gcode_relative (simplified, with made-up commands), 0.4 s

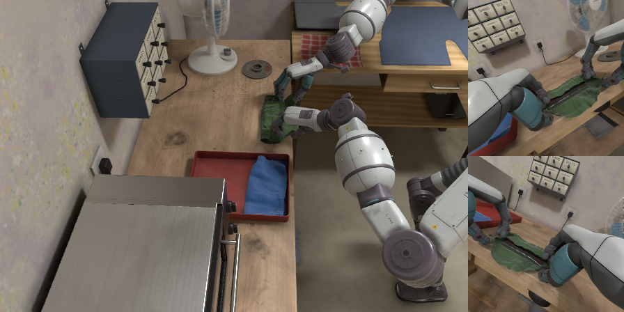R 650 -209 864, 33 26 -91, 91 15 38, 28, tips 22 34 153, 30 82 155, 6 82 154. L 649 -37 862, 27 -26 -93, -94 15 -31, 27, tips 21 -35 153, 30 -82 155, 6 -82 154. Base. Camera 700 984 1855, 9 -67 -74, -100 -9 -4

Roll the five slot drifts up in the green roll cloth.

T1 G91 G1 X-2.3 Y-0.3 Z-2.8 A-0.3 B2.3 C1.3 S15.3
T1 M100 (thumb) 0.0 7.4 0.0
T1 M100 (index) 0.0 -7.6 -0.2
T1 M100 (middle) 0.0 -4.9 -0.3
T2 G91 G1 X-3.5 Y0.1 Z-1.8 A0.8 B1.4 C-1.8 S15.8
T2 M100 (thumb) -0.1 -7.0 0.5
T2 M100 (index) 0.2 5.4 0.5
T2 M100 (middle) 0.0 4.2 -0.1
